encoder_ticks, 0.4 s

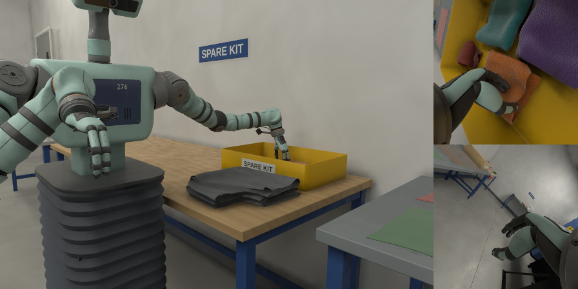R joints 41 34 -25 140 70 -150 115, 450 -169 221, 31 -4 -95, 94 -14 31, 37, tips 13 14 104, 17 64 105, 3 64 105. L joints -17 57 63 50 90 -99 -57, 80 806 42, -31 28 -91, -92 15 36, 33, tips 13 -16 105, 18 -62 105, 3 -62 106. Torso joints 249. Base. Camera 972 -360 349, -75 65 -16, 66 75 0
2510,2437,1762,3644,2841,342,3352,37,13,14,104,17,64,105,3,64,105,1850,2697,2768,2618,3072,924,1402,33,13,-16,105,18,-62,105,3,-62,106,249,0,0,2048

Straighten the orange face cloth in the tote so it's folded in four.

2510,2437,1762,3644,2841,341,3352,37,13,15,104,17,64,105,3,64,105,1842,2697,2784,2610,3082,926,1391,33,12,-16,105,18,-62,106,3,-62,105,249,0,0,2048
